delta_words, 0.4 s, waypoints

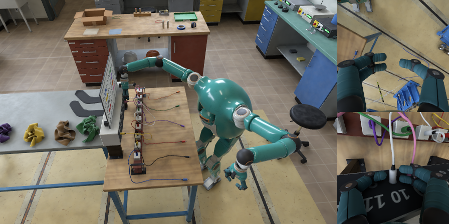R -340 1109 1269, 1 94 -33, 18 -33 -93, 25, tips 0 -21 129, 12 20 130, -12 20 130. L 326 1030 523, 0 100 0, 54 0 -84, 24, tips 0 21 129, 12 -20 130, -12 -20 130. Base. Camera 1300, -1 70 71, 100 1 0

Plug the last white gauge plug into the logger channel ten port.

R right 16 up 36 away 4 ccw 1 open 1t500499500i500500500m500500500 L right 0 tipaway 0 close 1t500500500i500500500m500500500 B500500500
